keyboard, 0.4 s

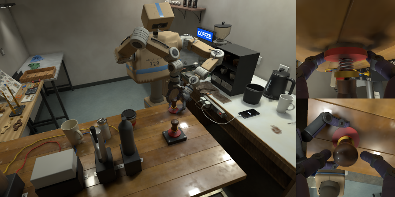R 136 631 934, 0 100 1, -88 1 -48, 49, tips 0 -33 146, 0 33 146. L 138 712 935, -62 67 -40, 54 0 -84, 60, tips 0 39 145, 0 -38 146. Base. Camera 1829, -3 55 84, 100 5 0

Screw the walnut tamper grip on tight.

R> w1 q45 x1 L> x15
